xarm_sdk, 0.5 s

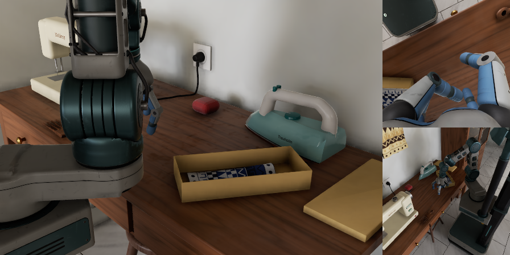R 395 128 99, 8 11 -99, 93 36 11, 21, tips 0 28 121, 51 0 160, 0 68 157, -51 0 160. Camera -127 -642 488, 62 67 -40, 73 -68 -1
arm.set_servo_cartesian([395.1, 128.3, 99.1, 173.4, -4.0, 111.5])
arm.set_gripper_position(109)
arm.move_thumb(0.0, 28.4, 120.9)
arm.move_index(50.7, 0.0, 159.9)
arm.move_middle(0.0, 68.0, 157.2)
arm.move_ring(-50.8, 0.0, 160.0)

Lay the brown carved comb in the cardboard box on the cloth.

arm.set_servo_cartesian([371.9, 248.7, 97.7, 168.5, -3.3, 144.7])
arm.set_gripper_position(108)
arm.move_thumb(0.0, 28.5, 120.7)
arm.move_index(45.1, 0.0, 157.5)
arm.move_middle(0.0, 68.3, 157.2)
arm.move_ring(-45.1, 0.0, 157.6)
